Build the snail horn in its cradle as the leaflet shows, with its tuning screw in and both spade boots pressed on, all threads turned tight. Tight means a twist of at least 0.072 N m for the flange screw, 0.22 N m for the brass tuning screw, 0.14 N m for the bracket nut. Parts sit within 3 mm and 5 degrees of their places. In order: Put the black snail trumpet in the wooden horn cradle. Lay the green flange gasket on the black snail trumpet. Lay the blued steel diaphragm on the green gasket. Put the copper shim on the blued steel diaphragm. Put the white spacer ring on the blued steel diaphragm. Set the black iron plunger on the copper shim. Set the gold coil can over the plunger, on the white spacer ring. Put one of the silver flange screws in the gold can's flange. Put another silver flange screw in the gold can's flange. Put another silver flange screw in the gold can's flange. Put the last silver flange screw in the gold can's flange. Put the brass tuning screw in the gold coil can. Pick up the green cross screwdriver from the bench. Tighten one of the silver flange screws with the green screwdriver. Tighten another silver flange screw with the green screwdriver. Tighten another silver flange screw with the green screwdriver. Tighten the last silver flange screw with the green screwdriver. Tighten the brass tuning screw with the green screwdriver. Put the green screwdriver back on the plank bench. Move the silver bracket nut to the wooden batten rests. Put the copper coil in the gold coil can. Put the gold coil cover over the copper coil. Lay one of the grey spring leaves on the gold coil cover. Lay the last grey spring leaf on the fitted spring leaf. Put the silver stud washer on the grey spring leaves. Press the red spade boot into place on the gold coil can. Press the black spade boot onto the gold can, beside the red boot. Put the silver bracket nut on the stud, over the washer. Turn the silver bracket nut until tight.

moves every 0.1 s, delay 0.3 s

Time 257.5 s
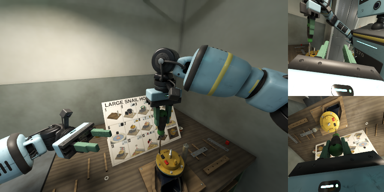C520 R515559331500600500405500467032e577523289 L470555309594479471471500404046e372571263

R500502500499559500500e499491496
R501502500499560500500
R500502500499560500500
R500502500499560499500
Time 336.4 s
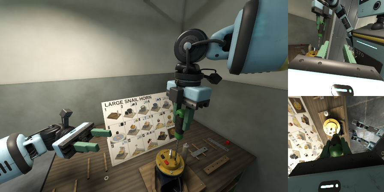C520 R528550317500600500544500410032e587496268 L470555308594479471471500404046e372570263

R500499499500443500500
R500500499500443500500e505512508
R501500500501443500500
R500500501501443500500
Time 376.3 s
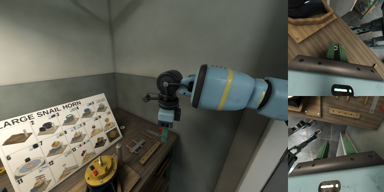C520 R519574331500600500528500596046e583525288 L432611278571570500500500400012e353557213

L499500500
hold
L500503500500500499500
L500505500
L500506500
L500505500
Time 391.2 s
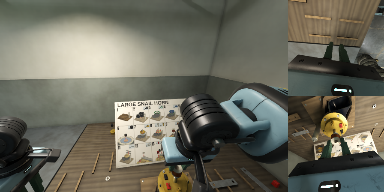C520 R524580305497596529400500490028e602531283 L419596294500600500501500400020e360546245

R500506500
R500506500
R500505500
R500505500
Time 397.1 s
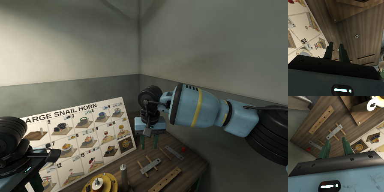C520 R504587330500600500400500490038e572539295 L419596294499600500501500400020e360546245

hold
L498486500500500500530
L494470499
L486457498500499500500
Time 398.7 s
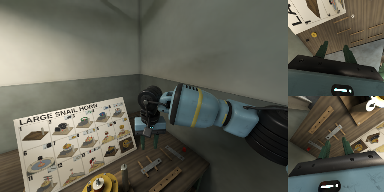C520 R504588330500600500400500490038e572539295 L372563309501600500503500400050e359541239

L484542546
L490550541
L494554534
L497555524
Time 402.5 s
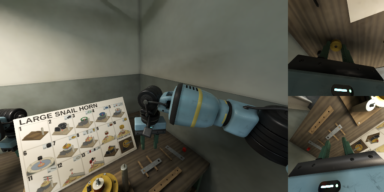C520 R504587330500600500400500490038e572539295 L357611343500600500506500400036e374554267

L514438502e513471507
L519439502
L525440503
L530445501
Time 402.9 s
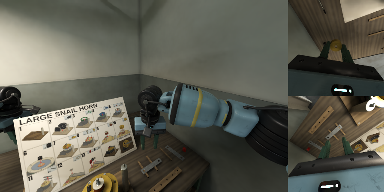C520 R504587330500600500400500490038e572539295 L360585343500600500505500400036e376542269

L537448499
L542454497
L548462493
L554470489e505482494
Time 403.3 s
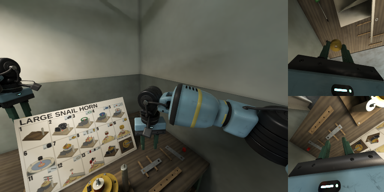C520 R504588331500600500400500490038e572539295 L370560344500600500505500400036e384531272

L557481483e498486490
L558492478e494493491
L557505473500500499500
L553517471
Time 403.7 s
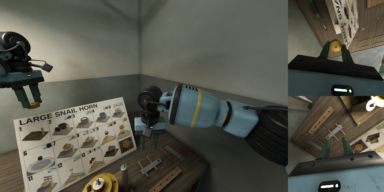C520 R504588330500600500400500490038e572539295 L391542341499600500505500400036e388522272

L547528469
L541537469
L533547471e485515493
L526554474
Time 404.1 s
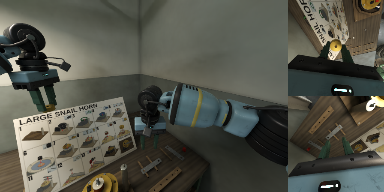C520 R504587330500600500400500490038e572539295 L415543330499600501505501400036e384521268

L519559478
L514561483
L509558489500500499500
L505552493e493519499
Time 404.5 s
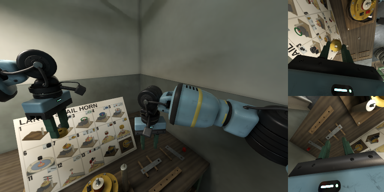C520 R504587330500600500400500490038e572539295 L430562318499600500505500400036e378527266

L502539496e496511499
L501526498e497510500
L501513499e498507500
Le499500499
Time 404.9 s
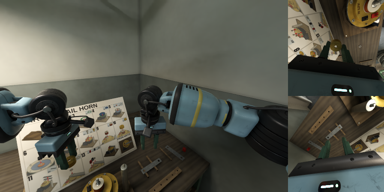C520 R504587330500600500400500490038e572539295 L435589313500600500505500400036e374538266

hold
hold
B500501501
B497505506
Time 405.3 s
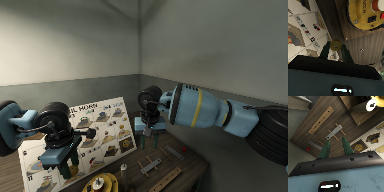C520 R504587330500600500400500490038e572539295 L435594312500600500505500400036e374540266

B492512516
B488520526
B484526533
B483528535
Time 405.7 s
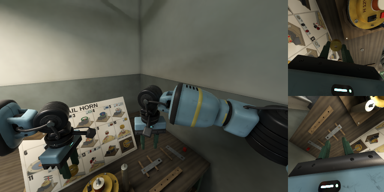C520 R504587330500600500400500490038e572539294 L435593312500600500505500400036e373539265

B484526533
B487522527
B492514518
hold
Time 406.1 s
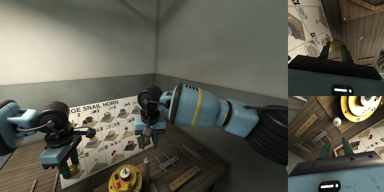C520 R504587330500600500400500490038e573539295 L435594313500600500505500400036e374539266

hold
hold
hold
hold
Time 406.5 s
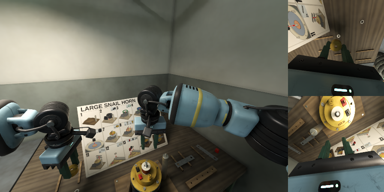C520 R504587330500600500400500490038e573539295 L435594313500600500505500400036e375539266

hold
hold
R501498501 L501498500
R503487501 L504486500500504500500
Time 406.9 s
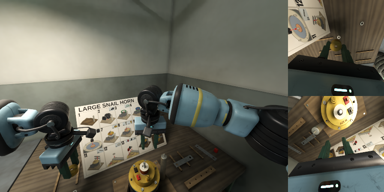C520 R504587330500600500400500490038e573539295 L435593313500600500505500400036e374539266

R507474504 L511473500500508500500
R518465510 L528467500500512500500
R529464516 L544468500500515500500
R538465522 L556475500500516500500e538481527
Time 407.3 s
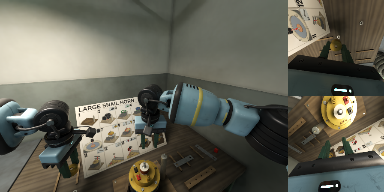C520 R505583331500600500400500490038e573536294 L436589312500600500501500400036e376537267

R542470525 L561483499500517500500e545482528
R541475524 L564490499500517500500e549488528
R537480521 L564494499500517499500e552492526
R528486516 L564496499500516499500e553494522
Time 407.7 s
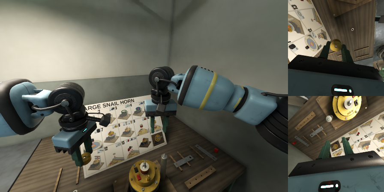C520 R518568339500600500400500490038e578530292 L456577313500600500479500402036e391529278

R519491511 L563498499500516499500e554496518
R510496506 L555501499500515500500
L543504499500512500500
L524507499500506499500
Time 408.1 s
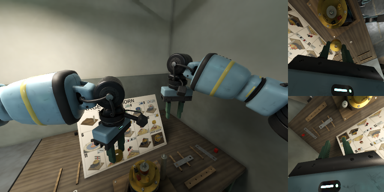C520 R531561346499600500400499490038e580528291 L480575312500600500458500409036e408527286

L507508500
L499506500
L499502500
L500500500
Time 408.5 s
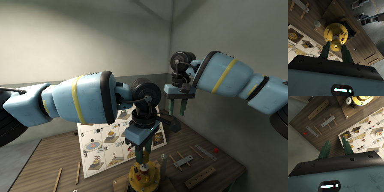C520 R534560348500600500400500490038e580528290 L499576312499600500443499418036e425527291

hold
L500500500500501500500
L500502499500502500500
L501503499500502500500
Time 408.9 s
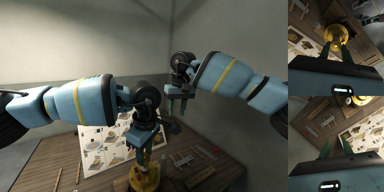C520 R534560348500600500400500490038e580528290 L499578312500600500444500417036e425528291

L500503499
L500501499500501500500
L500500500
hold
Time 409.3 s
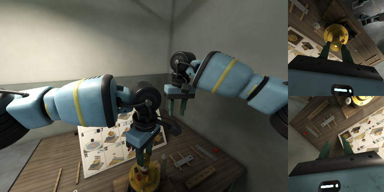C520 R534560348500600500400500490038e580528290 L499578312500600500442500419036e425529291

hold
L500503500
L500505500
L500506500
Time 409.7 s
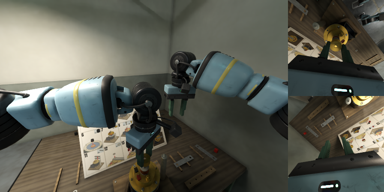C520 R534560348500600500400500490038e580528290 L499579312500600500441500419036e425529291

L500506500
L500505500
L500505500
L500506500
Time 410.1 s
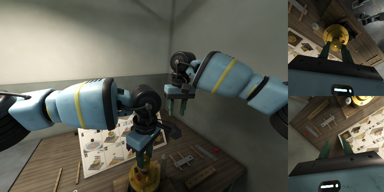C520 R534560348500600500400500490038e580528290 L499581312500600500441500419036e425530291

L500506500
L500505500
L500505500
L500506500
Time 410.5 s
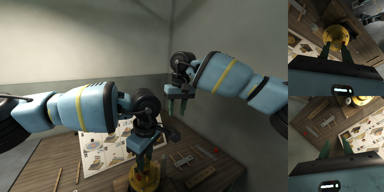C520 R534560348500600500400500490038e580528290 L499583312500600500441500419036e425531292

L500506500
L500506500
L500506500
L500506500
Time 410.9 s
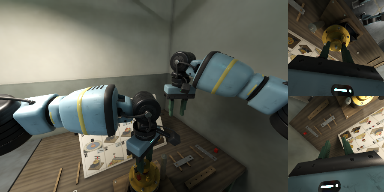C520 R534560348500600500400500490038e580528290 L499586312500600500441500419036e425532292

L500505500
hold
L500500500
hold
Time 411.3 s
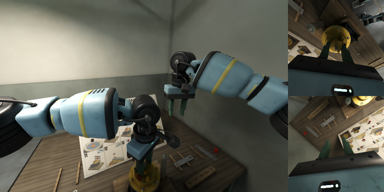C520 R534560348500600500400500490038e580528291 L499588312500600500441500419036e425533292

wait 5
L500500500500500500510
L500500500500500500508
hold
hold
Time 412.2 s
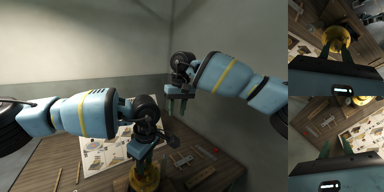C520 R534560348500600500400500490038e580528290 L499588312500600500441500419036e425533292

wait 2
R505513496500511500497 L500491500
R510528491500523500497 L498482500
R516543488500533500500 L487472501
R517552486500539500500 L473467501
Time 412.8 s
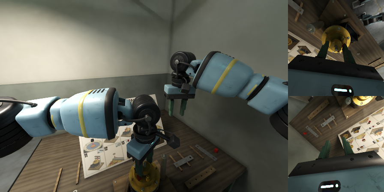C520 R534560348500600500400500492038e580528290 L499588312500600500441500419044e425533292

R515559486499543501500 L459473501
R513561488499544501500 L450484501
R510558491500542500500e519523495 L445493501500500501500e455499484
R507551494500536500500e511518497 L445499501e455501481
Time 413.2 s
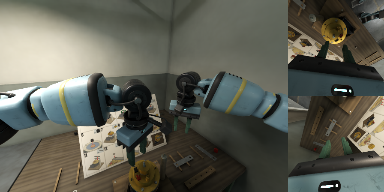C520 R540580342500600501409500542035e592536289 L491575312500600500441500419044e419529290

R504538497500527501500 L445505501
R502526499500519501500 L447511501
R500513500500510500500 L455519501
L465525500
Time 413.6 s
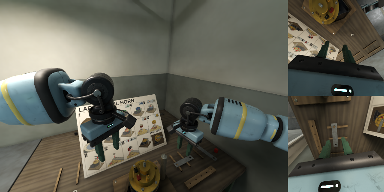C520 R544604339500600500447500585035e601546287 L468573312500600501441500419044e400528283

R500500500 L480524500
R501500500500500500500 L491520500
L498512500
hold
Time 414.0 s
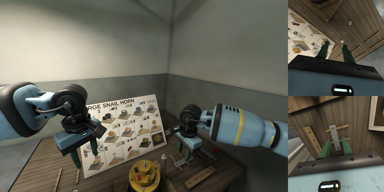C520 R545609338500600500459500591035e602550287 L450582312500600500441500419044e385535275

hold
hold
R500513499500499500500
R500525497
R500523498499499500500 L500500500
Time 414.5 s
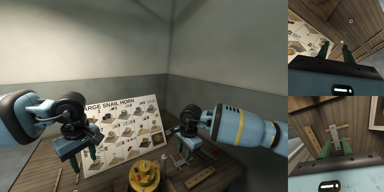C520 R545609338500600500459500591035e602550287 L449586312500600500441500419044e382538274

R500513500
R499507500
R500505499
R500502500
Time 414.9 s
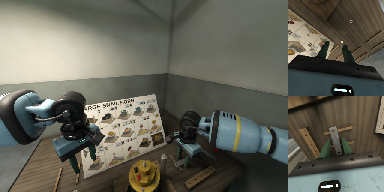C520 R545617338500600500458500591035e602553287 L449586312500600500441500419044e382538274

hold
R500499500500500500480
hold
R500500500
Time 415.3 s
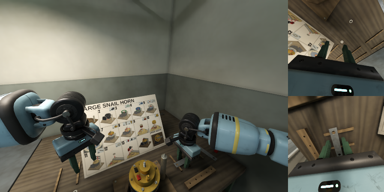C520 R545619338500600499458500591035e602554287 L449586312500600500441500419044e382538274

hold
hold
R500500500500500500492
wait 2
R500491500500502500500
R499482501500507500500
R497474502500522500500
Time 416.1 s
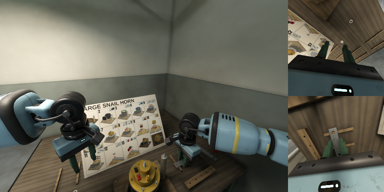C520 R545619338500600499458500591021e602554287 L449586312500600500441500419044e382538274

R495471503500538500500
R492470506500546500500e489482505
R487472508500547500500
R483473509500548500500
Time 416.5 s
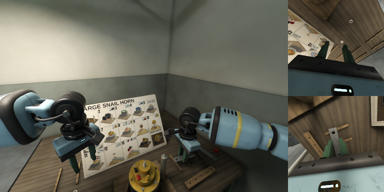C520 R544610338500600500480500598021e602551287 L449586312500600500441500419044e382538274

R480475509500549500500
R478477508500548500500
R475478506500548500500
R473480503500549500500
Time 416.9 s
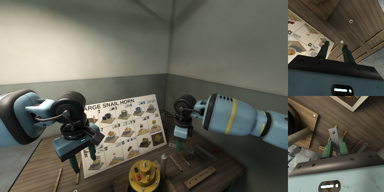C520 R538598342500600500549500587021e596545289 L449586312500600500441500419044e382538274

R473482500500549500500e476484504
R473484495500549500500
R473484491500549501500
R474487486500548501500
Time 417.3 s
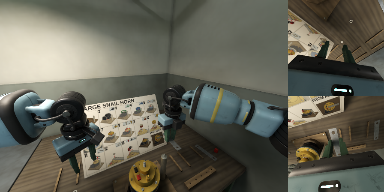C520 R527589344500600500595500532021e585539292 L449586312500600500441500419044e382538274

R476488482500548500500
R478490477499549500500
R482491475499548500500
R486494477500542500500e498485495
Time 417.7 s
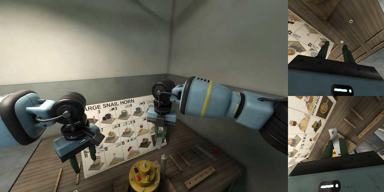C520 R515583339500600501592500461021e578534293 L449586312500600500441500419044e382538274

R491499481500533500500
R495504489499519501500
R499506497
R500506500
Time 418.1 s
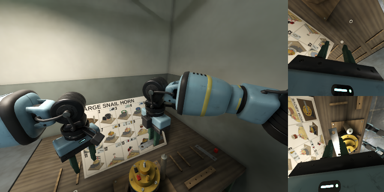C520 R508580328501600501545500411021e575526291 L449586312500600500441500419044e382538274

R500502500500500500500
R500500500
hold
R501500499
